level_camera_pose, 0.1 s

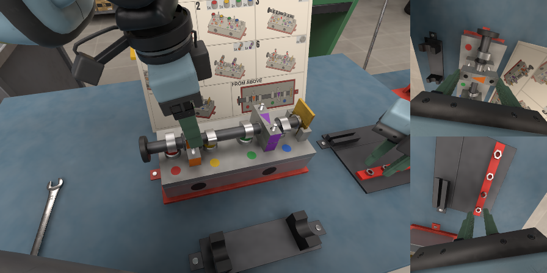R 341 331 197, 0 100 0, 69 0 -72, 22. L -25 231 220, 16 99 4, -22 0 98, 78. Base. Head 8 51. Camera 1232, 0 78 63, 100 0 0
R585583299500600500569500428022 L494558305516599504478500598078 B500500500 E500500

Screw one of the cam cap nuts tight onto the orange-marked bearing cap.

L494559305516599504478500598068
